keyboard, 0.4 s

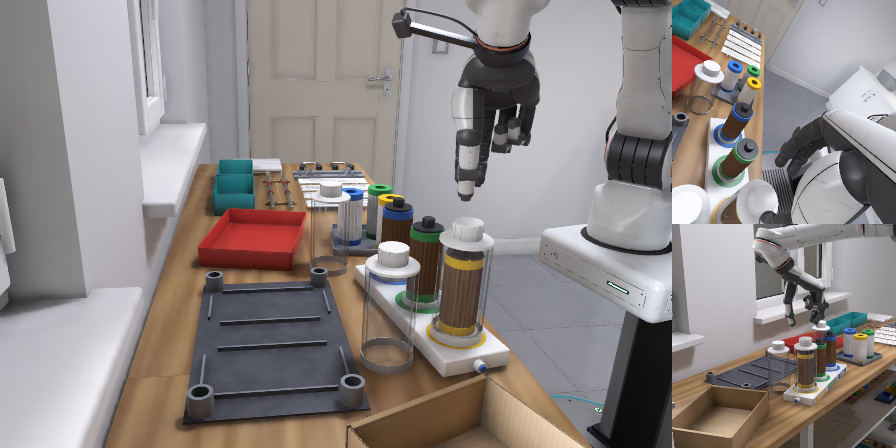R 196 198 770, 0 100 0, 28 0 96, 62, tips 22 25 177, 33 108 178, 8 109 178, -14 57 94, -30 56 84. Base. Camera 484, 1 33 94, 100 -3 0

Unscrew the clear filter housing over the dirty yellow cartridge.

> d5 f23 e22 x1
